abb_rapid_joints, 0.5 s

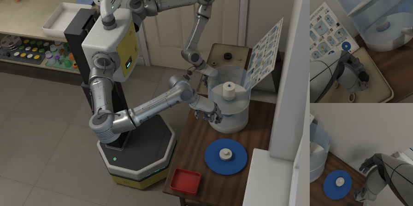R joints 73 83 -55 104 -102 71 -138, 617 -318 1099, 0 0 -100, 100 1 0, 65, tips 12 11 134, 26 92 136, 7 92 136, -11 43 71. L joints 82 49 -126 128 14 -67 130, 523 138 784, -1 0 -100, -100 0 1, 28, tips 15 -28 134, 26 -72 135, 7 -71 136, -11 -47 60. Torso joints 699. Base. Camera 866 -1249 2382, -30 57 -76, 94 32 -13
T_ROB_R: MoveAbsJ [73.1,82.6,-54.9,104.5,-102.3,71.4,-138.2], vmax, fine, tool0;
T_ROB_R: g_MoveTo 64.7;
T_ROB_R: Set_thumb [12.0,10.7,134.0];
T_ROB_R: Set_index [25.8,91.6,135.6];
T_ROB_R: Set_middle [6.8,91.6,135.6];
T_ROB_R: Set_ring [-10.9,43.5,70.9];
T_ROB_L: MoveAbsJ [82.1,48.8,-125.5,127.5,13.9,-67.0,130.3], vmax, fine, tool0;
T_ROB_L: g_MoveTo 27.9;
T_ROB_L: Set_thumb [14.8,-27.6,134.5];
T_ROB_L: Set_index [26.1,-72.3,135.3];
T_ROB_L: Set_middle [6.7,-71.2,136.1];
T_ROB_L: Set_ring [-11.2,-47.0,60.3];
Set_torso [699.3];
Set_base [0.0,0.0,0.0];

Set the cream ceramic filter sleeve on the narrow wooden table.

T_ROB_R: MoveAbsJ [80.7,66.8,-57.4,104.4,-110.2,80.5,-124.5], vmax, fine, tool0;
T_ROB_R: g_MoveTo 64.8;
T_ROB_R: Set_thumb [11.8,10.2,134.0];
T_ROB_R: Set_index [25.8,91.1,135.6];
T_ROB_R: Set_middle [7.0,91.2,135.6];
T_ROB_R: Set_ring [-11.0,43.6,70.7];
T_ROB_L: MoveAbsJ [92.3,56.3,-124.7,135.3,22.1,-65.1,125.8], vmax, fine, tool0;
T_ROB_L: g_MoveTo 44.6;
T_ROB_L: Set_thumb [13.6,-20.4,133.6];
T_ROB_L: Set_index [26.1,-81.5,135.3];
T_ROB_L: Set_middle [6.7,-81.4,135.1];
T_ROB_L: Set_ring [-11.2,-43.9,67.3];
